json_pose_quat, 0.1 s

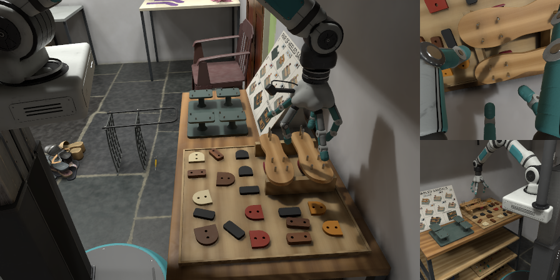R 681 -152 985, -1 0 -100, 98 18 -1, 90, tips 0 -53 147, 109 -35 132, 31 42 147, -31 42 147, -109 -35 132. Base. Camera 297 -762 1442, 17 81 -56, 97 -24 -4
{"arm": {"position": [0.681, -0.152, 0.985], "rotation": [0.004, -0.639, -0.769, 0.006], "gripper": 0.090, "thumb": [0.000, -0.053, 0.147], "index": [0.109, -0.035, 0.132], "middle": [0.031, 0.042, 0.147], "ring": [-0.031, 0.042, 0.147], "little": [-0.109, -0.035, 0.132]}, "base": [0.000, 0.000, 0.000]}

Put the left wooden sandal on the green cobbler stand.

{"arm": {"position": [0.720, -0.128, 0.949], "rotation": [0.002, -0.688, -0.726, 0.002], "gripper": 0.091, "thumb": [0.000, -0.054, 0.147], "index": [0.113, -0.036, 0.128], "middle": [0.032, 0.043, 0.147], "ring": [-0.032, 0.043, 0.147], "little": [-0.113, -0.037, 0.128]}}
